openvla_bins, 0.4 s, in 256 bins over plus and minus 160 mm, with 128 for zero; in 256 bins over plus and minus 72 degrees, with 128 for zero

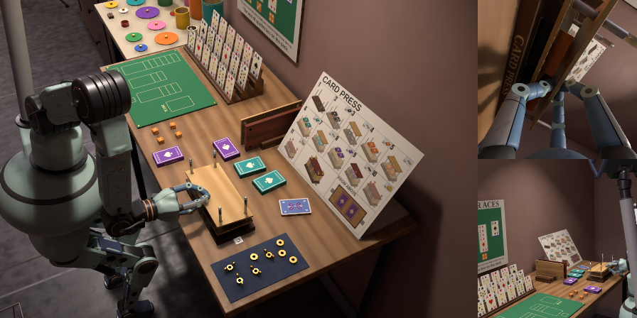R -96 107 1312, 87 -19 45, 18 -73 -66, 0, tips 0 -12 146, 6 4 145, -4 4 146. Base. Camera 1079, 0 -71 -71

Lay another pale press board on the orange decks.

128 132 131 120 117 140 62 128 128 128 128 128 128 128 128 128 128 128 128
